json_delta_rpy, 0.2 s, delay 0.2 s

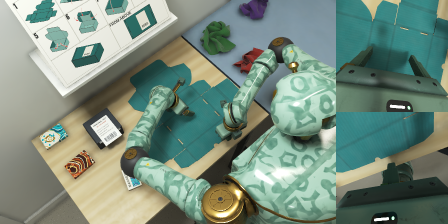R 278 -46 54, -3 -1 -100, -15 -99 1, 0. L 506 -5 51, -1 -50 -87, -100 1 0, 101. Base. Camera 26 423 1253, 37 -27 -89, -63 -78 -3

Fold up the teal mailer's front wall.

{}
